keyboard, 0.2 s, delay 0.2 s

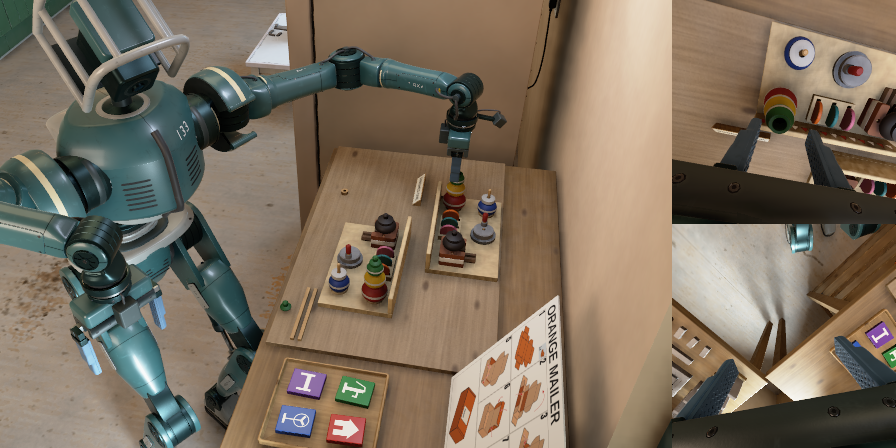R -342 827 692, 0 100 0, 68 0 74, 110. L 263 944 1300, -1 100 0, -21 0 -98, 51. Base. Camera 1088, -1 65 76, 100 2 0

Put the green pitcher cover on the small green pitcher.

L> a42 s35
